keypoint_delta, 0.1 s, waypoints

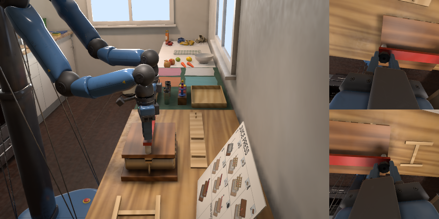R -77 506 954, 0 100 0, 22 0 -98, 31. L -68 507 1198, 0 100 0, -9 0 -100, 31. Base. Camera 709, -1 40 92, 100 3 0

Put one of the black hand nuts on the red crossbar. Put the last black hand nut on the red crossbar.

R501499500512501470489501528 L501499499498500531503501470 B500500500
